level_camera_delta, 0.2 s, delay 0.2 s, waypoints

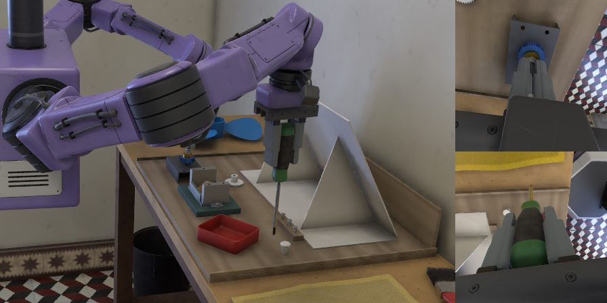R 118 412 1143, 0 100 1, -89 0 -46, 30. L -55 564 1622, 0 100 0, -94 0 -34, 5. Base. Camera 1486, 2 34 94, 100 -7 0

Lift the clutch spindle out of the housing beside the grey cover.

R500500500500500500470 L500505500500501500495 B500500500
